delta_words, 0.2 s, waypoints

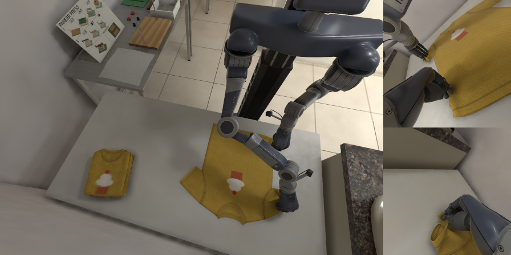R 420 930 50, 0 100 0, 27 0 -96, 0, tips 14 63 114, 21 49 122, 4 50 122, -12 50 122, -28 52 109. L 418 922 337, 0 100 0, 29 0 96, 0, tips 15 -68 113, 22 -45 123, 5 -41 120, -12 -48 122, -28 -50 110. Base. Camera 943, -2 90 44, 100 3 0

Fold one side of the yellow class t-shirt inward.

R right 0t506514490i498485492m501494497r500500500l500500500 L right 2 up 15 away 6 cw 11 open 32t499545511i501475502m498471505r500475500l499475500 B500500500
